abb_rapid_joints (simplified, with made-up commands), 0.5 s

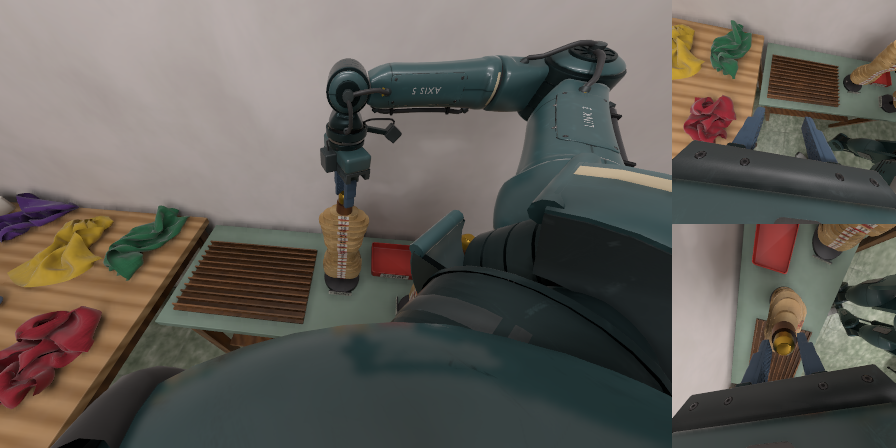R joints 120 72 -115 123 -80 89 -23, 365 -307 1116, 0 0 -100, -95 31 0, 36. L joints 36 49 -4 119 82 -98 -10, 450 249 1178, 40 -50 -77, -78 -63 0, 53. Torso joints 505. Base. Head -40 47. Camera 90 -51 1432, 52 -44 -74, -64 -76 0
T_ROB_R: MoveAbsJ [120.4,71.9,-115.4,122.6,-80.2,88.5,-23.4], v10, fine, tool0;
T_ROB_R: g_MoveTo 36.1;
T_ROB_L: MoveAbsJ [35.5,48.6,-4.0,119.0,81.5,-98.1,-10.4], v10, fine, tool0;
T_ROB_L: g_MoveTo 52.7;
Set_torso [504.6];
Set_base [0.0,0.0,0.0];
Set_head [-40.1,47.3];

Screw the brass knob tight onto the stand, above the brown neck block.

T_ROB_R: MoveAbsJ [118.9,72.0,-113.6,122.2,-80.1,89.3,-87.9], v20, fine, tool0;
T_ROB_L: MoveAbsJ [35.7,48.6,-4.0,118.9,81.6,-98.2,-10.4], v10, fine, tool0;
Set_torso [503.6];
Set_base [-0.1,0.1,0.0];
